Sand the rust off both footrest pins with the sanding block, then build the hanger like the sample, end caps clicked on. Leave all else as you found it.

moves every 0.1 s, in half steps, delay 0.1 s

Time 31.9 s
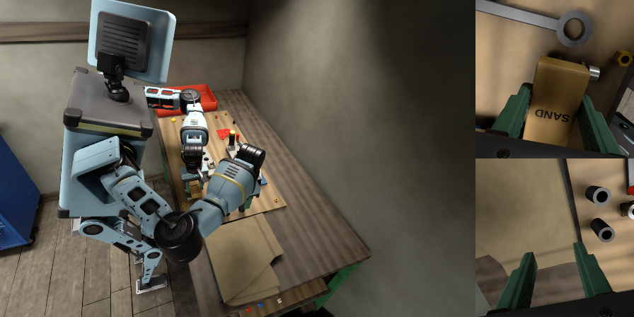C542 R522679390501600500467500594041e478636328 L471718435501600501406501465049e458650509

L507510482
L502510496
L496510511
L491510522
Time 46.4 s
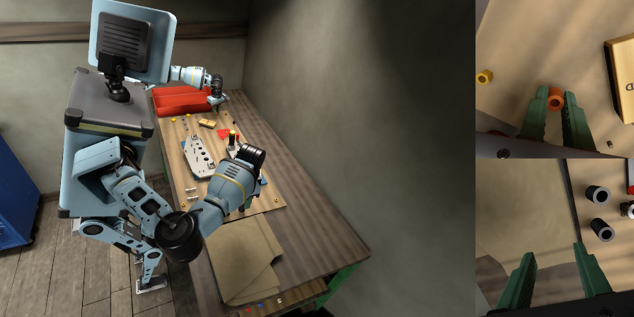C542 R523679390501600500467500594041e478637328 L484716591500600501422500438017e407648581

L484482394
L483490392e502488499
L483490392
L483490389
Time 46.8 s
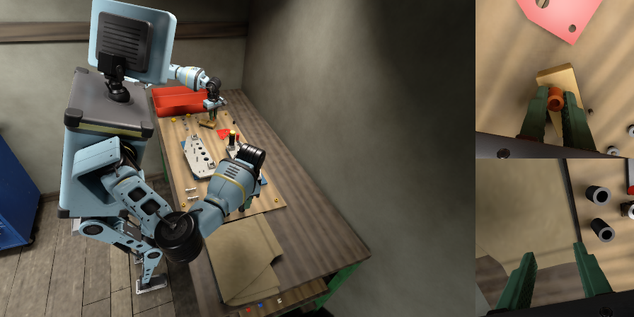C542 R523679390501600500467500594041e478636328 L480710565500600501422501438017e405645582

L483492389
L485490391
L485490391e538490481
L485490391
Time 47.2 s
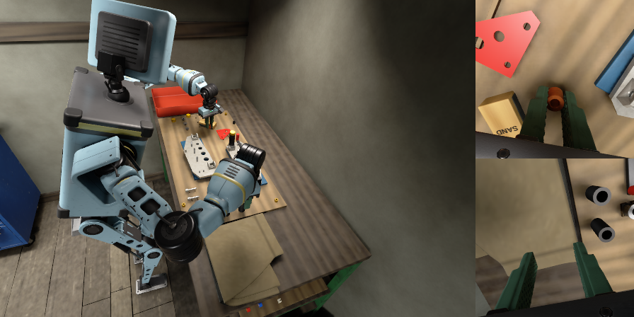C542 R523679390501600500467500594041e478636328 L476708541500600501422501438017e410644580

L485490391
L483490392
L483490392
L483490392e562490453
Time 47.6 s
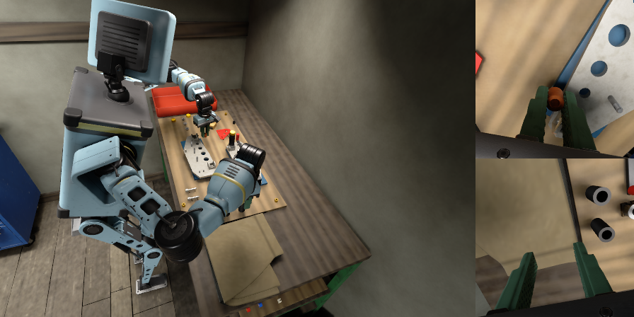C542 R523679390501600500467500594041e478636328 L473706520500600501422501438017e421643573

L485490391e563488447
L486492393
L485494398
L488504421
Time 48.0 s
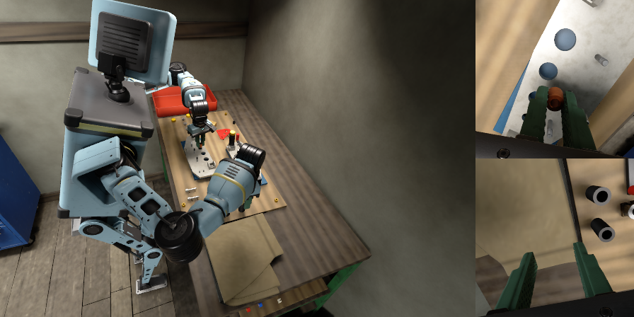C542 R523679390501600500467500594041e478636328 L470704493501600501422501438017e435641561

L491512449
L495512474
L499506488
hold
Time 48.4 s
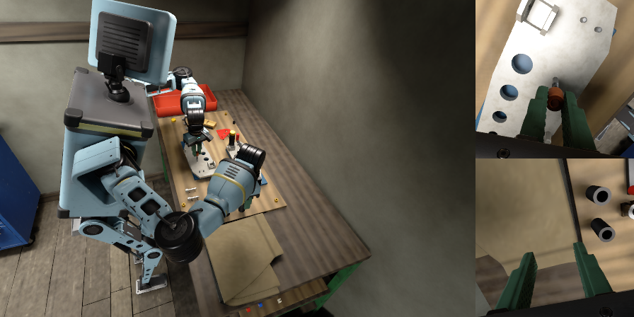C542 R523679390501600500467500594041e478636328 L468705480501600501422501438017e443642552

hold
hold
L501500502
L502502503
L501510504
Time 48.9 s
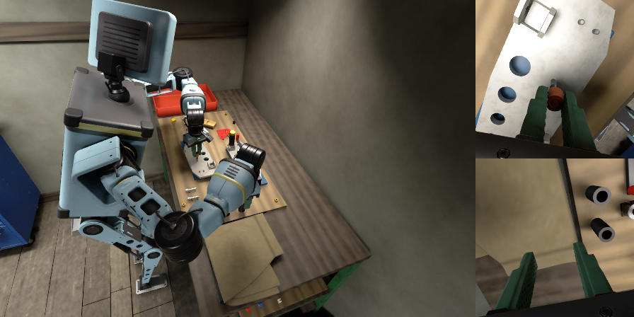C542 R523679390501600500467500594041e478636328 L468706479501600501422501438017e443642552

L500520503
L500532500
L502536499
L500532500
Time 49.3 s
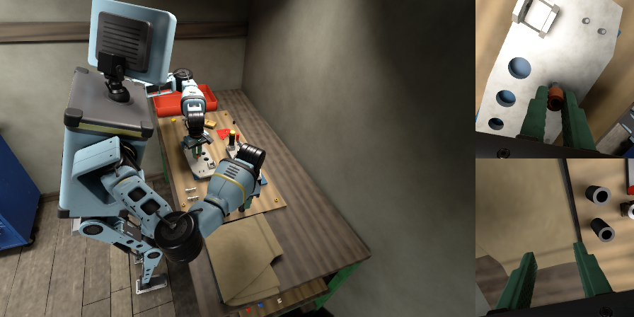C542 R523679390501600500467500594041e478636328 L468709480501600501422501438017e443645552

L500524500
L500512500
L500504500
hold
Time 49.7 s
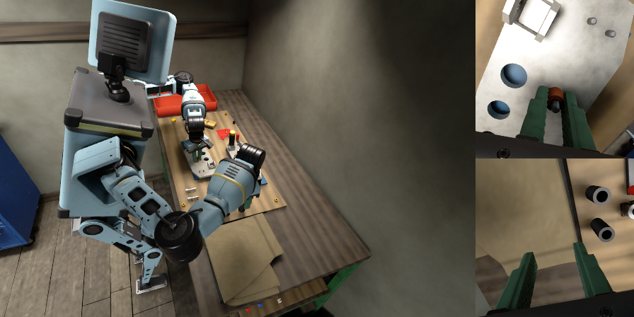C542 R523679390501600500467500594041e478636328 L468715480501600501422501438017e443648552

hold
L500502500501500502516
hold
hold
hold
